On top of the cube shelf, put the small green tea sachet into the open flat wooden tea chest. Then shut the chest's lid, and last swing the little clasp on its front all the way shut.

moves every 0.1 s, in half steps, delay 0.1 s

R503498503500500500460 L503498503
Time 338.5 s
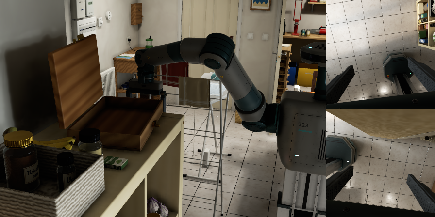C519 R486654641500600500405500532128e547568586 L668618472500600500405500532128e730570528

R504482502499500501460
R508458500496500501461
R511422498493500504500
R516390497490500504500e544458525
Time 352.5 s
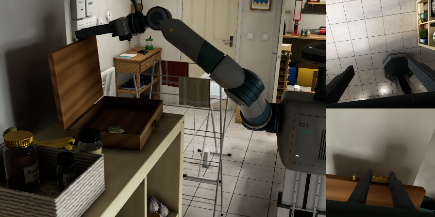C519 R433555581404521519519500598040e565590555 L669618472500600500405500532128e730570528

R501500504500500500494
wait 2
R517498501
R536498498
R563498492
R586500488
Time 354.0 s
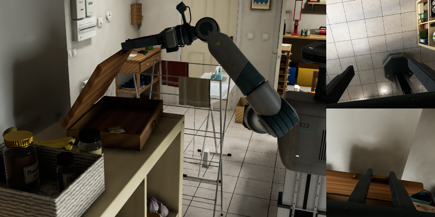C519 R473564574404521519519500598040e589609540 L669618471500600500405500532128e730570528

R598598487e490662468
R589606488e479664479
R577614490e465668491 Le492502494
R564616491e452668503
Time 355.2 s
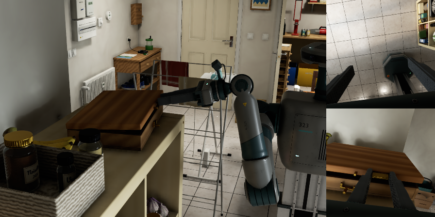C519 R499607569405524518519500598040e582669537 L669618472500600500405500532128e730570528

R500516503
R500512503
R500510503
R500508503
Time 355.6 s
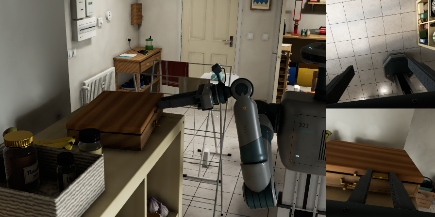C519 R500609569405524518519500598040e581673538 L669618472500600500405500532128e730570528

hold
R500502503500500500514
hold
hold
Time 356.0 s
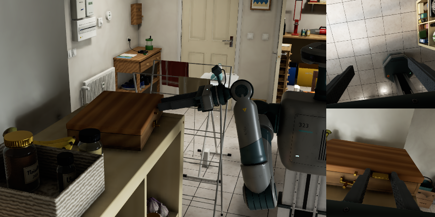C519 R500610568405524518519500598054e581674539 L669618472500600500405500532128e730570528

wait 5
R498500504
hold
hold
R511498498511500498500
R526496490523498496540
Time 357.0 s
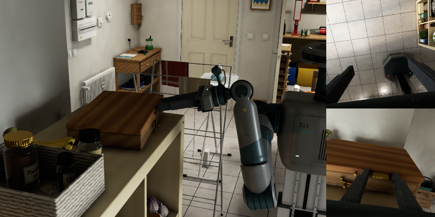C519 R499611569405524518519500598054e581674539 L669618471500600500405500532128e730570528

R529498485533498492540
R522498480539498489540
R513502478542498490517
R503502473544496490500
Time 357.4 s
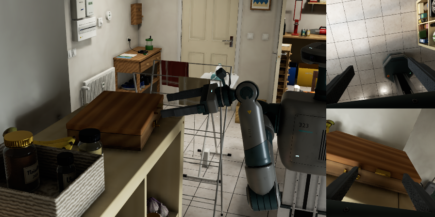C519 R504610566406525522518481597110e584675538 L669618471500600500405500532128e730570528

R497506473544496490500
R496506471544496490500
R496506471544496490500
R496504471544496490500
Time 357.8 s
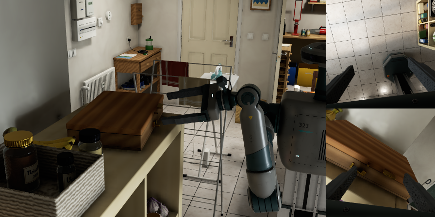C519 R503611561407524526514457589111e585676539 L669618471500600500405500532128e730570528

R491502475544496490500
R488502481540496491500e487512506
R475500490534496493500
R469498501524498494500
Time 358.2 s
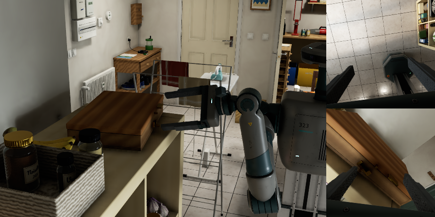C519 R502612556407522530510437577111e585678539 L669618471500600500405500532128e730570528

R472496511501498499500
R483496517479500503500
R496496520463500506500
R502498520457500509500
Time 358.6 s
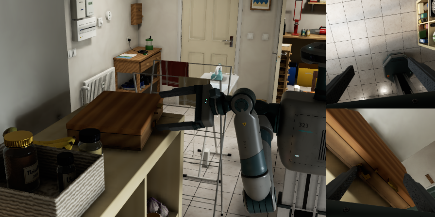C519 R498612557407523529509436577111e582678540 L669618471500600500405500532128e730570528

R505500520453500510500
R503502521453500510500
R502504520451500509500
R502504520451500509500
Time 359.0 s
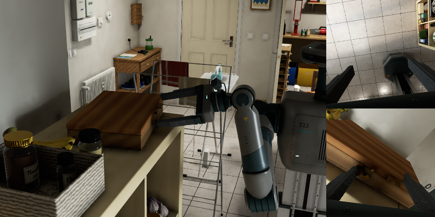C519 R499612559406524523511458590111e583677539 L669618471500600500405500532128e730570528

R503506519451500509500
R503508519453502510500
R503508519456502507500
R502508517461502508500
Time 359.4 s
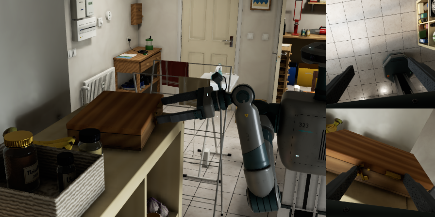C519 R499613562404525516513484598111e584676539 L669618471500600500405500532128e730570528

R501502510473500506500
R500498503484500503500
R499496499
hold
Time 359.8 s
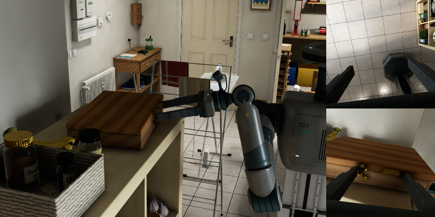C519 R500614563404524513513499599111e586677539 L669618472500600500405500532128e730570528

hold
hold
R498498504500500500472
hold
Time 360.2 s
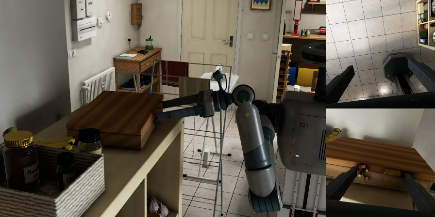C519 R500614562404524513513500599108e586677539 L669618471500600500405500532128e730570528

hold
R499502501
Re493506504
hold
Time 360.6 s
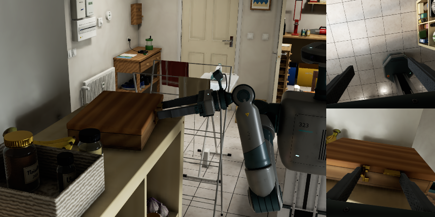C519 R500613563404524513513501599092e586677539 L669618472500600500405500532128e730570528

hold
hold
hold
R500500503500500500500
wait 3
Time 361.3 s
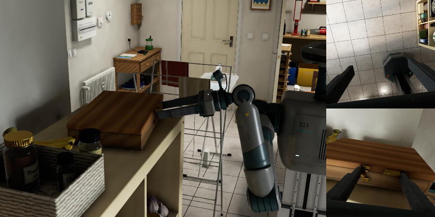C519 R500613563404523513513501599092e585677539 L669618472500600500405500532128e730570528

R500500503500500500516
hold
hold
hold
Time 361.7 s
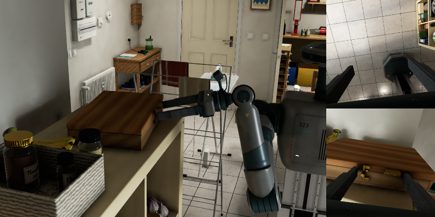C519 R500613562404523513513501599108e585677539 L669618471500600500405500532128e730569528

R505496503500500497500
R520490501502502496500
R537482496502504493500e516476491
R557468492499504490500e503464489
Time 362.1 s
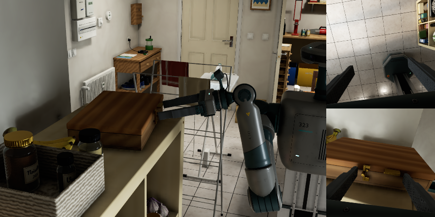C519 R501613562404525513514500599108e585676539 L669618472500600500405500532128e730569528

R567456491498506489500e504448486
R568446493498506489500e509432484
R561446494498506489500
R550452496499506490500
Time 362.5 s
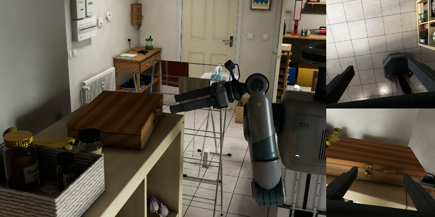C519 R511606560406530516517500599108e587669537 L669618471500600500405500532128e730569528

R536464498499504493500
R520478501
hold
hold
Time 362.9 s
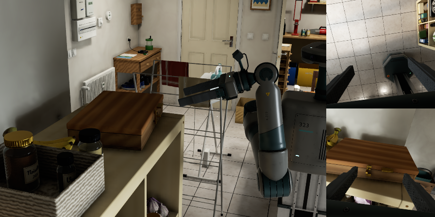C519 R517601559408534518519500598108e590660535 L669618471500600500405500532128e730569528

hold
R498500504
hold
hold
